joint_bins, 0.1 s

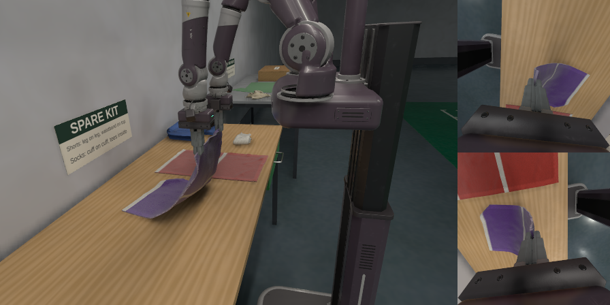R joints -16 10 59 93 0 17 -74, 364 -105 1077, 3 1 -100, -100 0 -3, 4. L joints -11 29 26 117 1 7 -80, 364 131 1081, 2 -1 -100, 100 0 2, 3. Torso joints 943. Base. Camera 67 896 1401, 24 -89 -38, -97 -24 -5

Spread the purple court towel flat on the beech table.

129 119 123 133 129 134 126 6 128 118 125 133 126 132 128 6 128 128 128 128
